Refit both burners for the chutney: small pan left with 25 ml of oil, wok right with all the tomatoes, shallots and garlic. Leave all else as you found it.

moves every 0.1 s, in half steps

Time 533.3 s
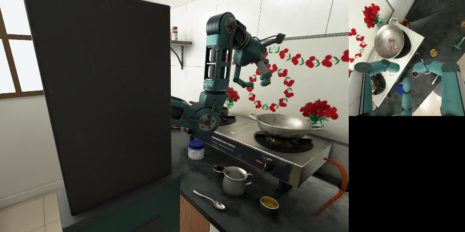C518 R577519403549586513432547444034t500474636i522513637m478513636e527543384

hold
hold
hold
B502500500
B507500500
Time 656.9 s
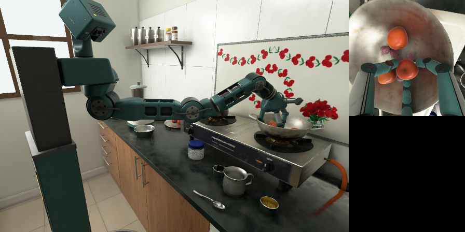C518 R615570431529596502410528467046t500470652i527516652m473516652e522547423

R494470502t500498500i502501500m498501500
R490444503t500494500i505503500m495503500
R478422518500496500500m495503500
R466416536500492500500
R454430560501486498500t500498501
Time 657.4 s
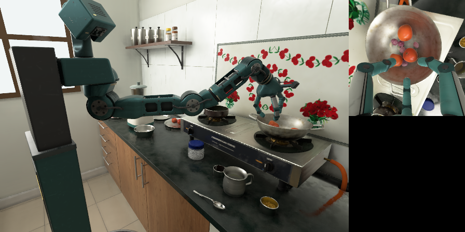C518 R609553437530595504412529463057t500464652i532519653m468518652e522541425

R447450579501482498500
R442472590499482498500
R440484593501482498500
R438494593501482498500
R438498593501482498500
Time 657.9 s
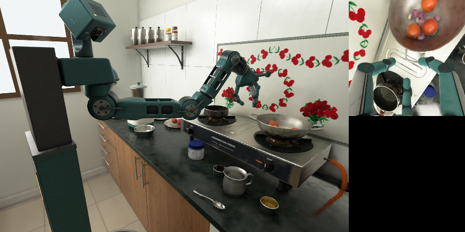C518 R593547461533594510420533450058t500463653i533519653m468519652e520549436

R439500595502482499500
R440502593500482500500
R440502593499482498500
R438500593501482498500
R438500593501482498500
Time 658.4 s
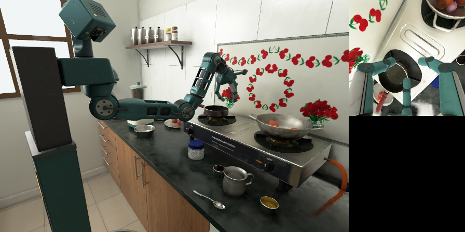C518 R577547486533593516430535437058t500463653i533519653m468519652e515556451

R440500593501482496500
R438502593499480498500
R438500593499480498500
R440498593501482496500
R440500591501482496500
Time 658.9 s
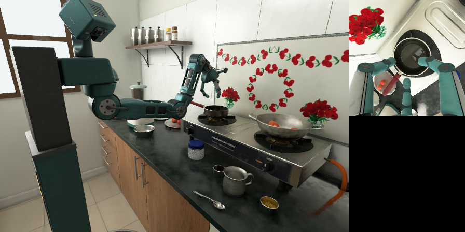C518 R561547511533592521444537426058t500463653i533519653m468519652e506558466

R440500593501482498500
R438500593502482499500
R440500591501484498500
R440500591503484497500
R440500593503482497500
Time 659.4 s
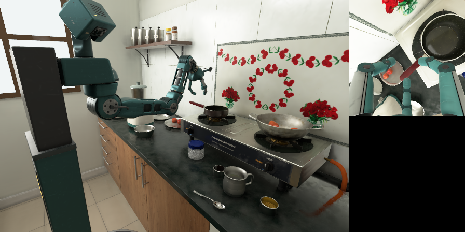C518 R544547536531591528457539419058t500463653i533519653m468519652e496558480

R438502593501482498500
R440510591501482498500
R441522589503482497500
R444538586503480497500
R449552580503478497500
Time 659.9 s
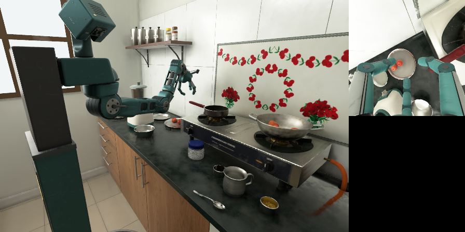C518 R528553561528590534473541413058t500463653i533519653m468519652e484558489

R455568570503478495500
R460582560501480496500
R466592551501482498500
R472596543503482497500
R475600538503482497500
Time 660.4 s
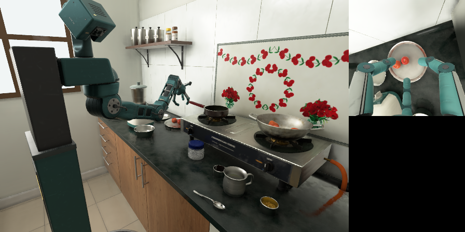C518 R519577575524589540490543410058t500463653i533519653m468519652e477570490

R475600538501482498500
R476592535501484498500
R478582533501486498500
R484564525501488498500
R488546518501492498500
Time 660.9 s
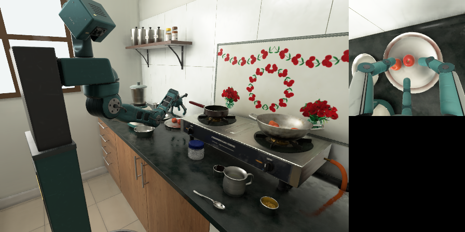C518 R513598584521588543503543410058t500463653i533519653m468519652e473578489

R492528510502494499500
R495516505502496499500
R499508502
hold
R500500500
hold
R500502500
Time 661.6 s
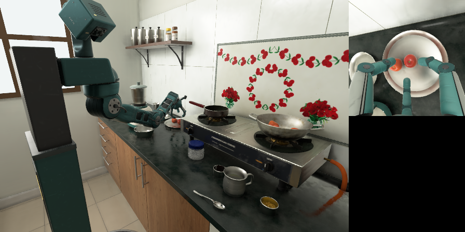C518 R512602585520587544505544410058t500463653i533519653m468519652e472579488

R503520503
R505538509
R507550511
R505548511
R505542509
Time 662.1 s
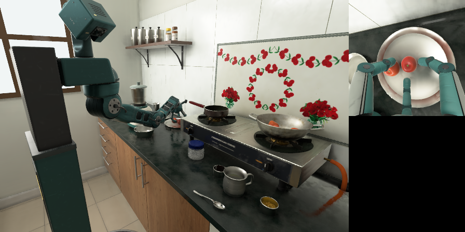C518 R513611587520588544505544410058t500463653i533519653m468519652e472579488

R504532507
R504520505
R501510504
R501504502
hold
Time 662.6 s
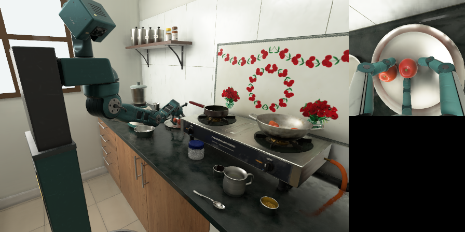C518 R514616589520587544505544410058t500463653i533519653m468518652e472578489

R500502500
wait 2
R501504502t500506500i496497500m504498501
R501506502
Rt500506500i496497500
R501504502t500506500i496497500m504498500
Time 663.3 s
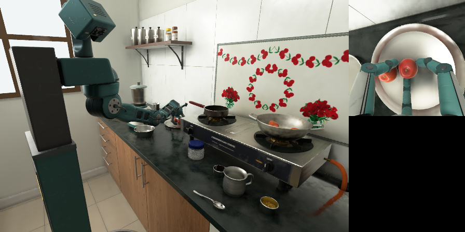C518 R514617589520587544505544410047t500469653i528516652m473516652e472577489

Rt500506500i496497500m504497500
Rt500506500i496497500m504498500
Rt500501500i499500500m504498500
R500502500m504497500
Rt500505498i494497498m505497498
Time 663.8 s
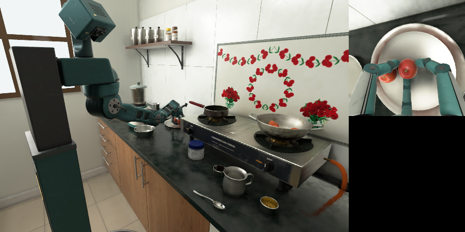C518 R514617589520587544505544410041t500472653i527516653m477513653e472577489

Rt500510496i489493496m509495496
R502496499i488493496
R498474494t500509497
R494446487
R494420477500502500500
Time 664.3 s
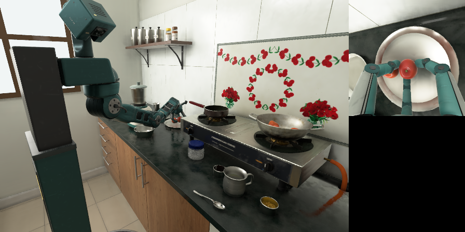C518 R513610587520587544505544410037t500475652i525515652m478513652e472579489

R495402468499506498500i489493495m509495496
R499396459499508498500t500510497i488492495m510494496
R503398456501510498500t500511496i486491494m511494495
R508398452501514498500i486491494m512493495
R508398452501516498500i486491494
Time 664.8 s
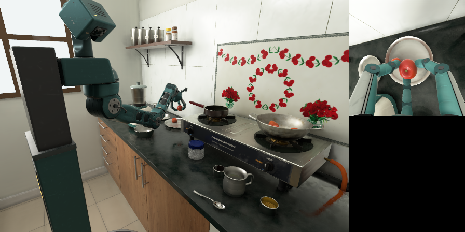C518 R514583576527586543497545411036t500475652i525514652m478513652e472580488

R510398452499516496500i486491494
R509402450499514496500i486491494
R514402444501514496500
R519408439501516498500
R527420431501518498500
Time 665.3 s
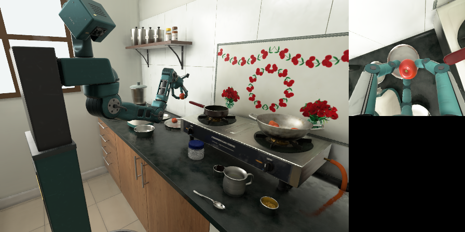C518 R518558561535585540486547413036t500475652i525514652m478512652e476573490

R535432422501518496500
R543448414499516496500
R548462408499516496500
R553480407501516496500
R557492406501516496500
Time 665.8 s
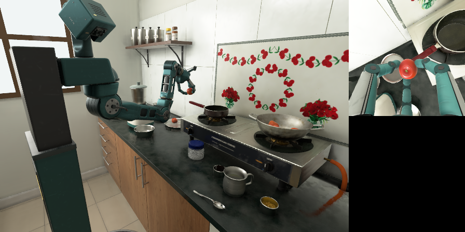C518 R530548537544582535475549416036t500475652i525514652m479512652e485570485

R557498406499514498500i486490494m511494495
R557498406501514498500i486490494
R557500406501516496500t500510496i488491495m510495496
R557500406499516496500t500507497i491493496m507497497
R556500408499514496500i491493496m507497497
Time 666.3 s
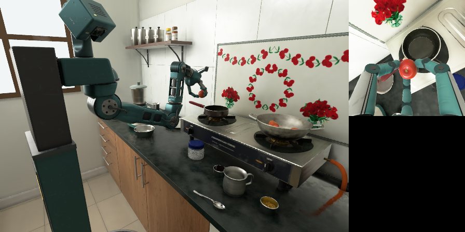C518 R546547511551581529466551421036t500475652i525514652m478513652e497574472

R556500408501514498500i491493496m507497497
R557500406501514498500i491492496m508497497
R557500406501516498500i490492496m508497497
R557500406501516496500i490492496m507497497
R557500406501514496500i490492496m507497497
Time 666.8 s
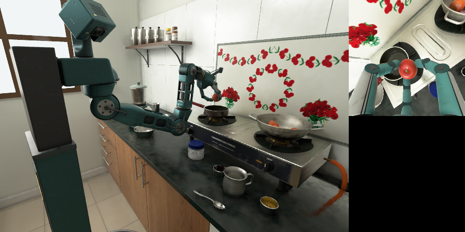C518 R562547486557579523457553427036t500475652i525514652m478513652e506576455

R557500406501514496500i490492496m507497498
R556500408501514496500i490492496m507497498
R557500406501516496500i490492496m507497498
R558498408501516498500i490492495m508497497
R558500408501514498500i490492495m508497497
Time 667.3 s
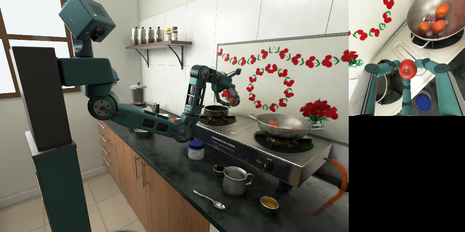C518 R577547461562577516449555434036t500475652i525514652m478513652e512576438

R560500409501514496500i490492495m508497497
R566502414501516496500i490492496m508497497
R572500420501516496500i490492496m507497497
R572502431501514496500t500509497i489491496m509496497
R569504442501512496500t500510497i488490495m511495496
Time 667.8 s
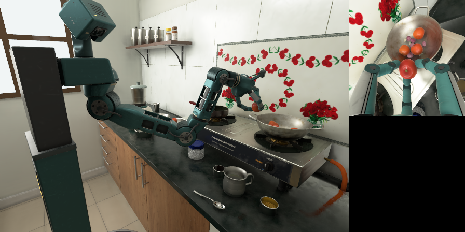C518 R596548439566575508442557442036t500475652i525514652m478513652e515573424

R558504461501510496500t500511496i487489494m512494495
R545502475501508496500i486489494m512494495
R528502488i486489494m512495495
R515500494499504498500t500509497i488490495m509496497
R508498498t500507498i490492496m507497498
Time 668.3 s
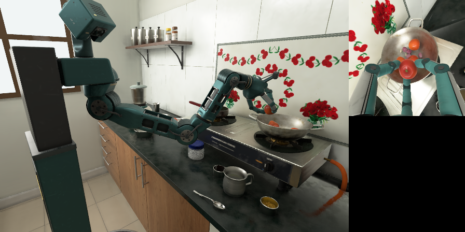C518 R605549434568573505440559445036t500475652i525514652m478513652e517570421

R502500501i490492496m507497498
Rt500508497i490492495m507497497
Ri490492496m507497498
R502500501i490492496
R521502502500500508500i490492495m507497497
